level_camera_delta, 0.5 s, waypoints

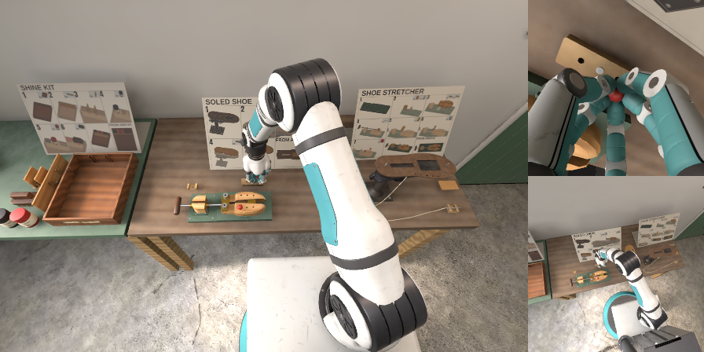R -26 868 547, 0 100 0, 93 0 -37, 12, tips 0 -14 146, 14 -5 147, 9 12 147, -8 11 146, -13 -4 147. Base. Camera 917, 0 84 54, 100 0 0

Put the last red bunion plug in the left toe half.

R493447453500494500488t500508496i487504493m491488492r507490493l513504492
